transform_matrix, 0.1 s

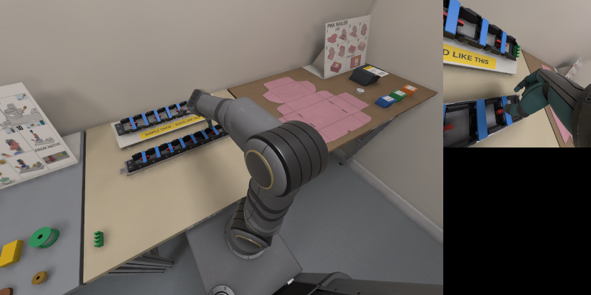R 466 -74 917, 4 -4 -100, 69 -72 6, 20, tips 13 16 104, 13 62 105, 5 36 62. Base. Head -27 52. Camera 6 124 1375, 55 -29 -78, -46 -89 0
matrix: 0.726 0.687 0.036 0.466 0.688 -0.725 -0.045 -0.074 -0.005 0.057 -0.998 0.917; gripper: 0.020; thumb: 0.013 0.016 0.104; index: 0.013 0.062 0.105; middle: 0.005 0.036 0.062
base: 0.000 0.000 0.000
head: -0.477 0.902

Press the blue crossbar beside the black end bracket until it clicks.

matrix: 0.467 0.883 0.044 0.468 0.884 -0.466 -0.020 -0.076 0.002 0.048 -0.999 0.916; gripper: 0.021; middle: 0.005 0.037 0.062
